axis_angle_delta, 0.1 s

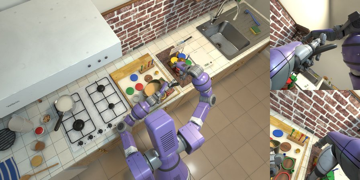R 480 -398 328, 7 -1 -100, 99 -8 7, 96, tips 15 -12 123, 24 101 126, 6 107 125, -10 40 66. L 396 -342 292, -42 -90 -10, -78 42 -47, 0, tips 66 -96 79, 22 -41 66, 5 -37 60, -13 -44 60. Base. Camera 114 193 1411, 34 -20 -92, -51 -86 1

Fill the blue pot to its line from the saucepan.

right position: -0.1 0.0 0.0; thumb: 0.0 0.0 0.0; index: 0.0 0.4 -0.1; middle: 0.0 0.0 0.0; ring: 0.0 0.0 -0.1
left position: 0.1 0.1 0.4; rotation: 0.86 -0.50 0.00 1.4; thumb: -0.2 0.0 0.1; index: 0.0 -0.1 -0.5; middle: 0.0 -0.4 -0.5; ring: 0.0 -0.1 -0.3
base: 0.0 0.0 0.0
